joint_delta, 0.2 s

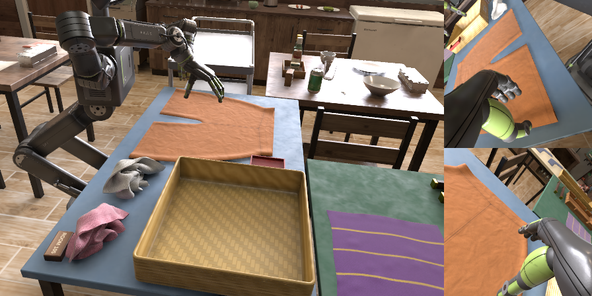R joints -11 130 25 123 98 -52 55, 426 -262 176, 0 0 -100, 100 0 0, 96, tips 15 -12 123, 21 106 124, 4 106 125, -13 107 122, -28 104 102. L joints 70 70 -53 129 115 -77 -31, 310 182 88, 0 1 -100, 0 100 1, 49, tips 15 -18 124, 21 -81 126, 4 -82 125, -12 -82 121, -27 -84 110. Torso joints 243. Base. Camera 474 -1408 667, 2 85 -52, 100 1 5

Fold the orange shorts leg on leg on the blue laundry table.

L488503498504505500472503t500504500i500502500m500502501r500500500l500500500 B500500500
